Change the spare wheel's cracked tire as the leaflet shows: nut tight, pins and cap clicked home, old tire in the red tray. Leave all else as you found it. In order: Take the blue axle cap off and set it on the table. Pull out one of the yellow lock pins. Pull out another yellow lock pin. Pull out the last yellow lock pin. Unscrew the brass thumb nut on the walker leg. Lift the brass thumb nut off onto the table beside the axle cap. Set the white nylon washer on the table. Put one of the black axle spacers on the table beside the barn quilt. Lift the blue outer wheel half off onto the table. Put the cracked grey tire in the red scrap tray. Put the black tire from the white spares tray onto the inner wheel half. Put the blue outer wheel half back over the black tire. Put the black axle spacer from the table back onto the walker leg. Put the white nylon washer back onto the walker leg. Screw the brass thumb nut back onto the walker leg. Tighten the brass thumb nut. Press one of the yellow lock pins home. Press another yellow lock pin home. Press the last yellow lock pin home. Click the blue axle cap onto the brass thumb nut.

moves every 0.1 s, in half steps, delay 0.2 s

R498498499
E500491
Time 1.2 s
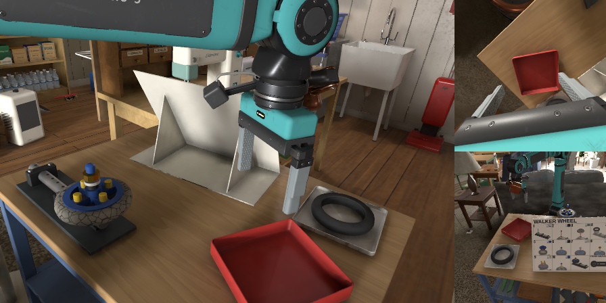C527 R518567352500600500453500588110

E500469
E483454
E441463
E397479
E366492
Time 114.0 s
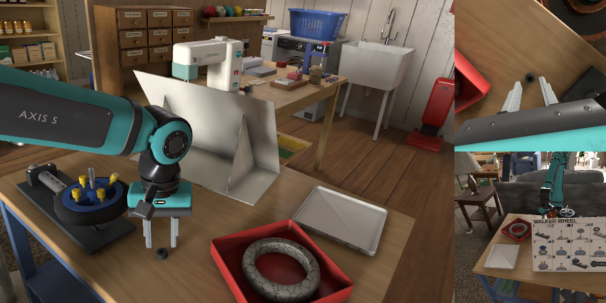C527 R475618373500600500401500489036

hold
R500510500
R500520500
R500524498
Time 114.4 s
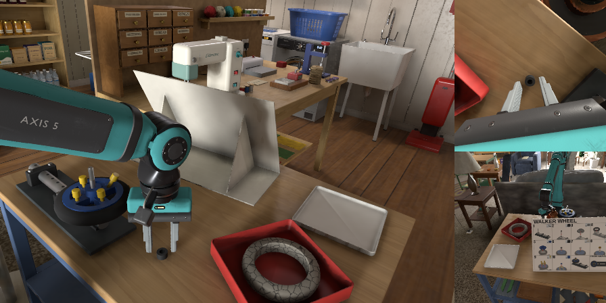C527 R475619373500600500401500489036

R498522498
hold
hold
hold
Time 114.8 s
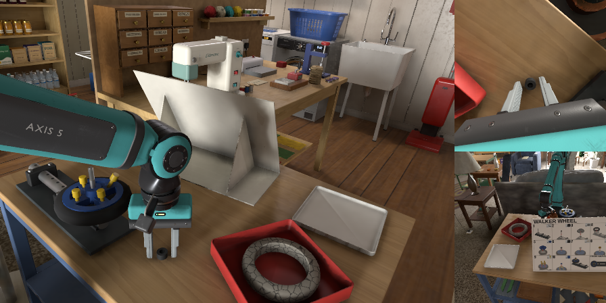C527 R475624373500600500401500489036

R498498500500500500464
hold
hold
hold
R500498498
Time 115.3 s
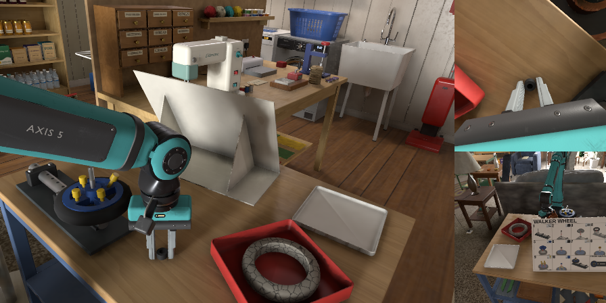C527 R475624373500600500401500489021

hold
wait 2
R498482500
R494462501
R481426506
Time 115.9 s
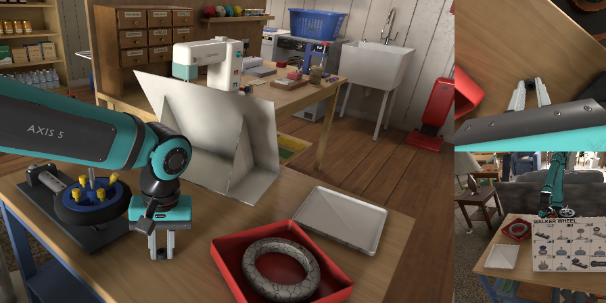C527 R475624373500600500401500489021

R466398514
R445378524
R428372530500502500500
R411376536
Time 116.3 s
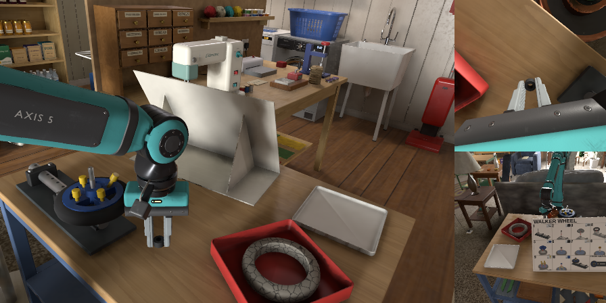C527 R472611374500600500401500489021

R401382541
R394392547500502502500
R390406549
R395436546502502502500
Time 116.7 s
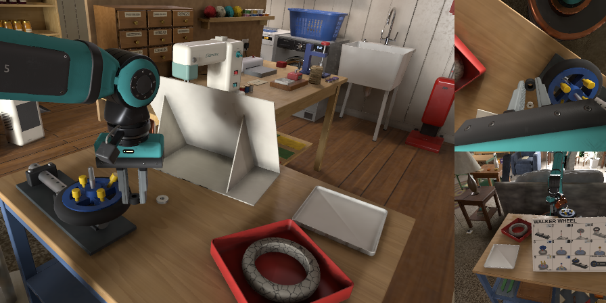C527 R457591381501600500401501490021

R408466539502502502500
R435496528
R462514515
R483516507
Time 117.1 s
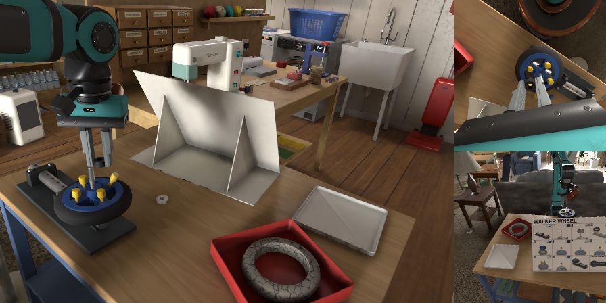C527 R441581388501600500400501491021

R494510501
hold
hold
hold
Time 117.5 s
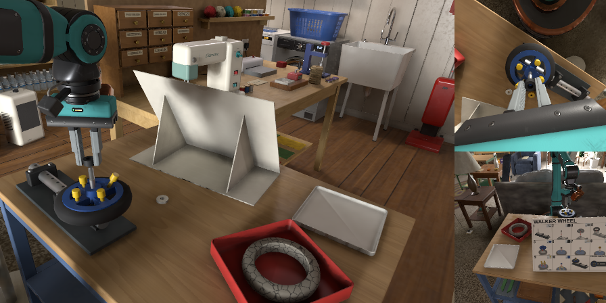C527 R438583390500600500400500491021

hold
R498502498
R498504498
R498508498
R498510498
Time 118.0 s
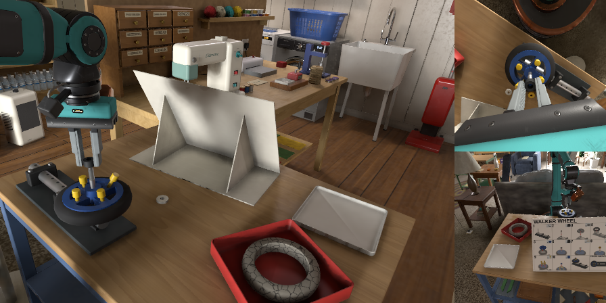C527 R438584390500600500400500491021

R498514498
R498514498
R498512498
R498512498
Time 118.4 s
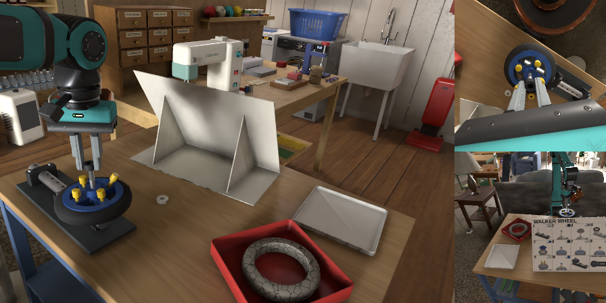C527 R438586390500600500400500491021

R498512500
R498514500
R496514498
R496514498
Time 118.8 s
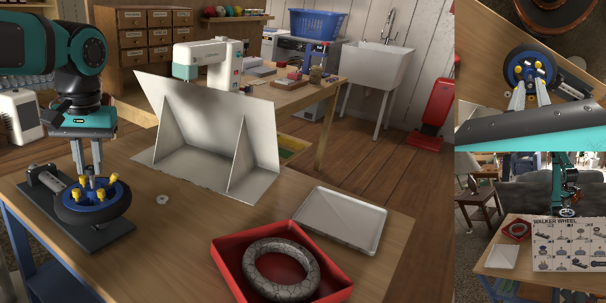C527 R438588390500600500400500491021

R496512498
R496512498
R498512498
R502510498
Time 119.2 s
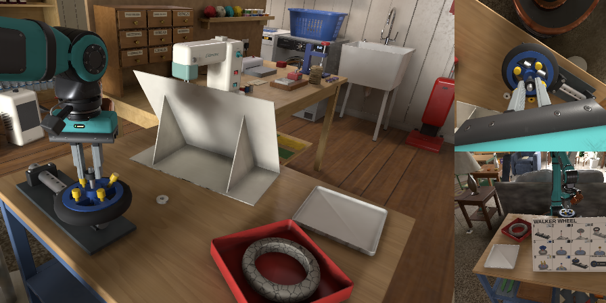C527 R438591390500600500400500491021

R504506498
R502508498
R498510500
R496510498
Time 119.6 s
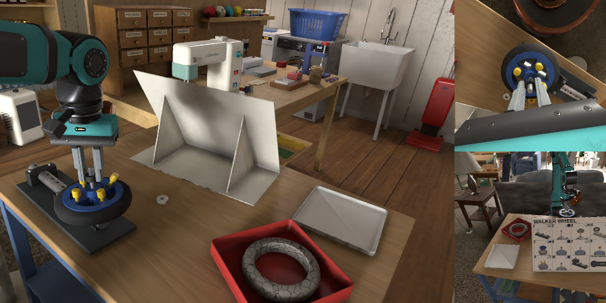C527 R438592390499600500400499491021

R496512498
R498512498
R498512500
R498512500
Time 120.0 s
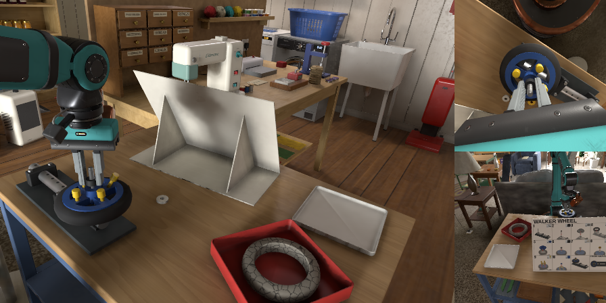C527 R438595389500600500400500491021

hold
hold
R500500498
hold
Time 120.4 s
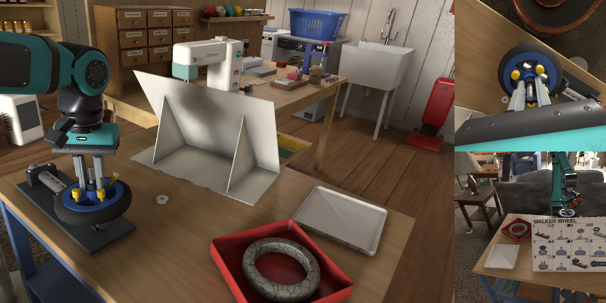C527 R438596390500600500400500491021

hold
hold
R498500498500500498515
hold
hold
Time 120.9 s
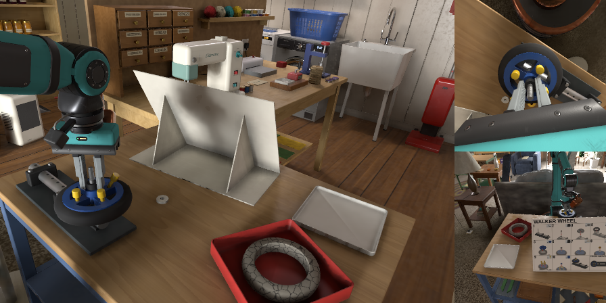C527 R438596390500600500400500491033

hold
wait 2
R498478500
R498454500
R498420500
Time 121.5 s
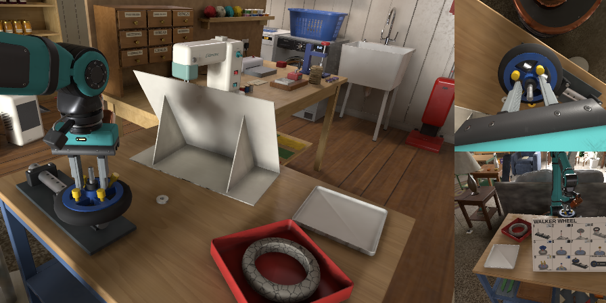C527 R438596390500600500400500491036

R504404504500498500508
R531424531500484500500
R563464562500468500500
R587514588498454502500
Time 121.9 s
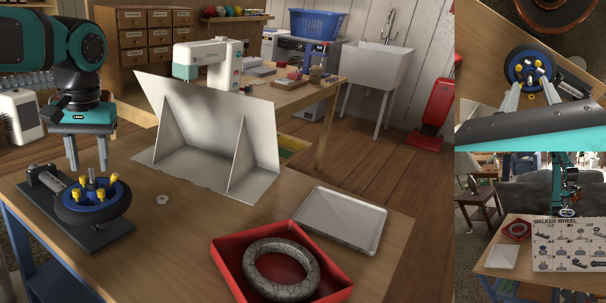C527 R439582391500600501401501489044

R595552597498450500500
R593582594500450500500
R586600586500454500500
R573618575500458500500
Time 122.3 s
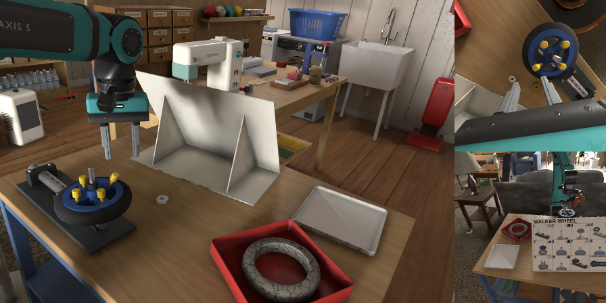C527 R454588406500600500407500462044

R562626561501466498500
R543622542503476499500
R526608526503484499500
R514582512
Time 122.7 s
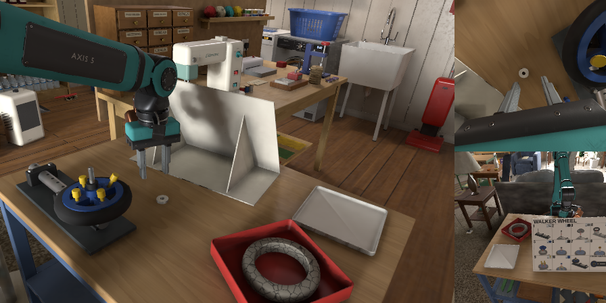C527 R465609418500600499417499444044

R507556505501496498500
R503528500
hold
hold
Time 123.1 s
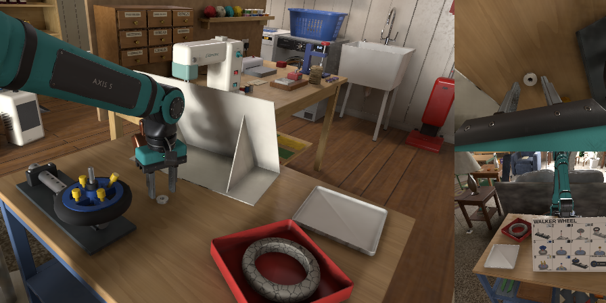C527 R467620420500600500420500441044

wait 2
R497504498
R498512496
R498516496
R500514497
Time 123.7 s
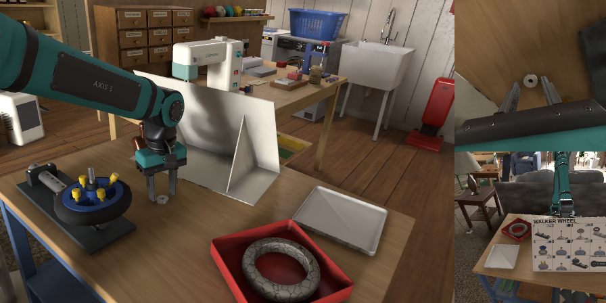C527 R467621420500600500420500441044

R498508499
hold
hold
R500498497500500500460
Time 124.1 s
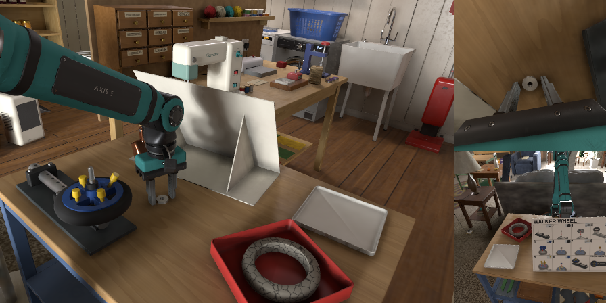C527 R467624420500600500420500441044

R500498497500500500460
R500498497500500500465
hold
hold
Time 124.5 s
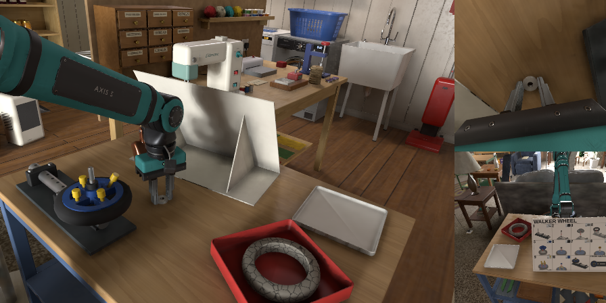C527 R467624419500600500420500441029

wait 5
R501480496
R499460494
R494420491500504500500
R485390484500508500500
R469368468500516500500
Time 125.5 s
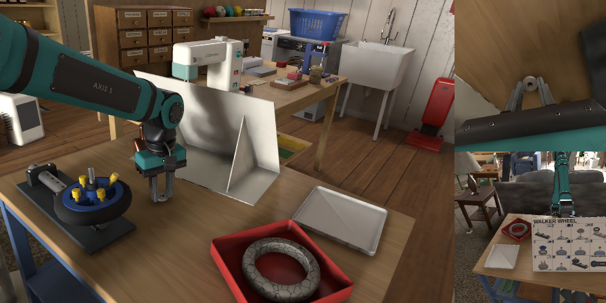C527 R467619419500600500419500441029

R455360453500522500500
R437368436500532500500
R426382423500538500500
R413402410500546500500
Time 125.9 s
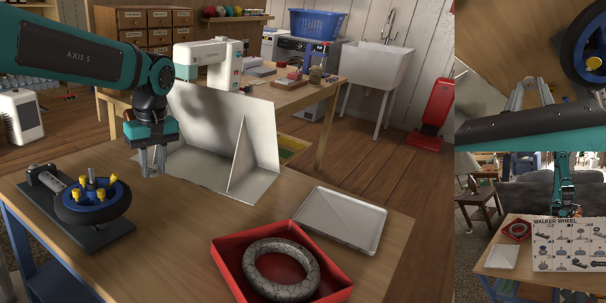C527 R460596413500600500413500451029

R407422403500548500500
R410450407499546502500
R422474418499540502500
R445498441500530502500
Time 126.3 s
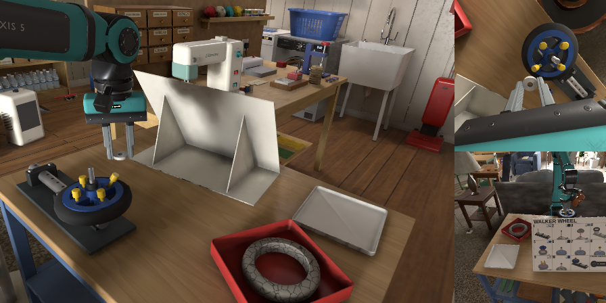C527 R446582397501600500403501476029

R464510463500520500500
R482512481
hold
hold
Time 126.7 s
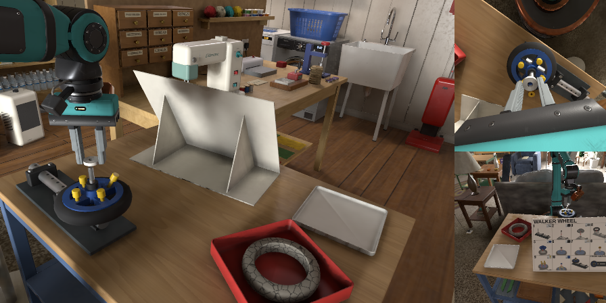C527 R438583390500600500401500490029

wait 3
R498498500
hold
hold
R498500500
R498504500
R498508500
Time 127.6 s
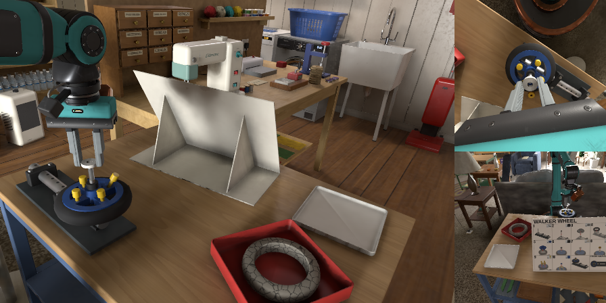C527 R438583390500600500401500490029

R498512500
R498512500
R498512498
R498512498
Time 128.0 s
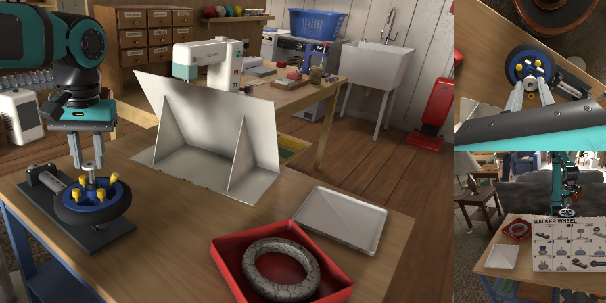C527 R438585390500600500401500490029

R498512498
R498514500
R498514500
R498514498
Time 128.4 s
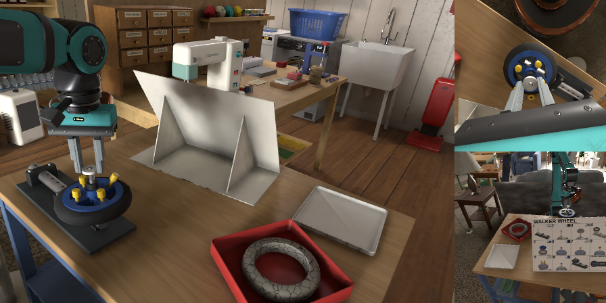C527 R438588390500600500401500490029

R496512498
R496512498
R496512498
R496514498
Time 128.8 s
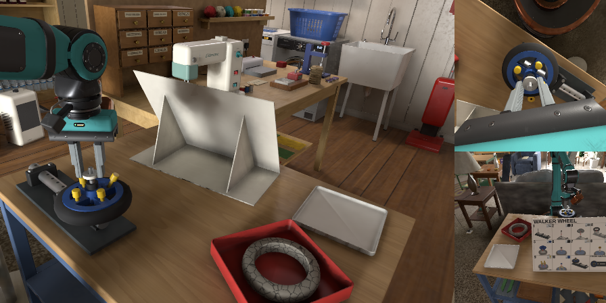C527 R438590390501600500401501490029

R500510498
R504508498
R504506498
R500510498
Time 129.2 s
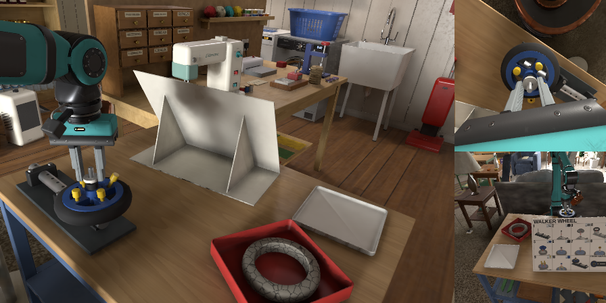C527 R438592390500600500401500490029

R496506498
R496504498
hold
R498500500
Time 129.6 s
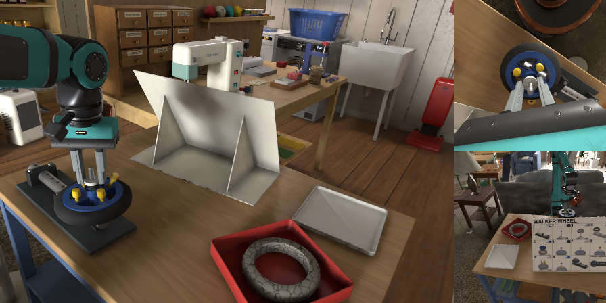C527 R438593390500600500401500490029

hold
hold
R498500498500500500515
hold
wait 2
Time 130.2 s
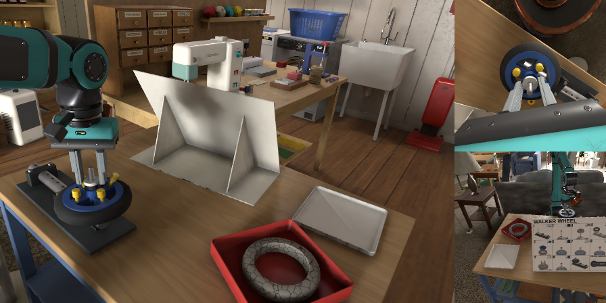C527 R438594390500600500401500490044

hold
R500498500
hold
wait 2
R498482498
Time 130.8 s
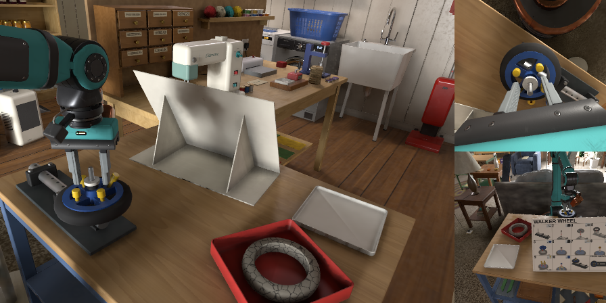C527 R438594390500600500401500490044

R498464498
R498436498
R502420502500502500510
R514440518500516500500
R527476535500530500500
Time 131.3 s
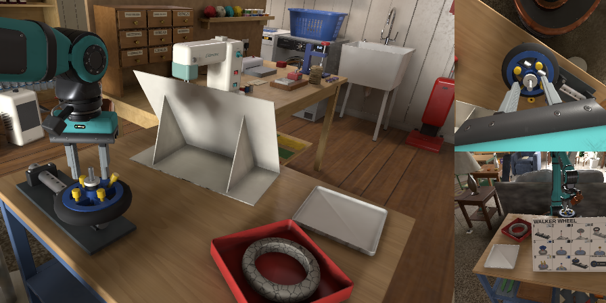C527 R438587390500600500401500490044

R531522541500534500500
R527546535500528500500
R516556518500518500500
R507554508
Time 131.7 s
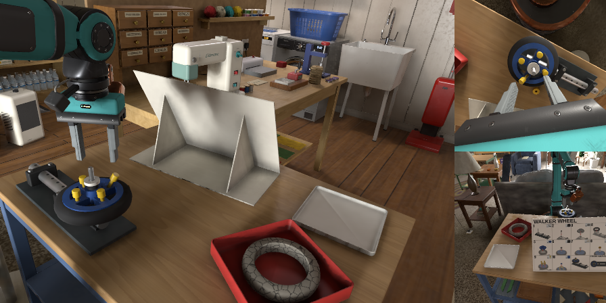C527 R442584395500600500400500505054

R502544500
R500534498
R500528498
R498522498
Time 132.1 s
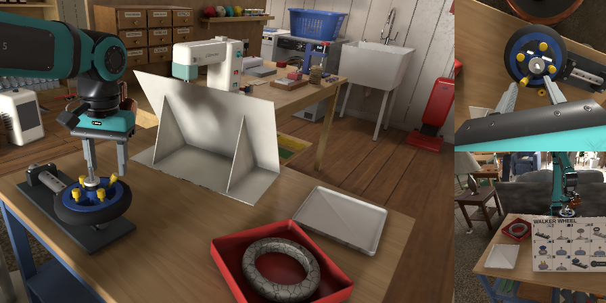C527 R444593397500600500401500511054

R498516498
hold
hold
hold
